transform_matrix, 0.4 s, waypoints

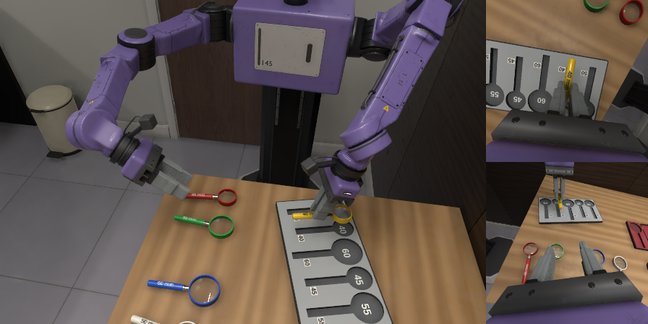R 653 -128 169, -5 81 -59, 92 27 30, 48. L 584 157 87, 14 -27 -95, -94 -33 -5, 13. Camera 1122 124 733, -70 -18 -69, -25 97 0
right matrix: -0.399 0.916 -0.045 0.653 0.522 0.268 0.810 -0.128 0.754 0.299 -0.585 0.169; gripper: 0.048
left matrix: 0.297 -0.944 0.141 0.584 -0.907 -0.325 -0.267 0.157 0.298 -0.048 -0.953 0.087; gripper: 0.013

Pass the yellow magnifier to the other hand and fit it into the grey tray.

right matrix: -0.399 0.916 -0.046 0.653 0.522 0.268 0.809 -0.129 0.753 0.299 -0.585 0.169
left matrix: 0.318 -0.943 0.101 0.578 -0.901 -0.333 -0.276 0.171 0.294 -0.004 -0.956 0.048; gripper: 0.000
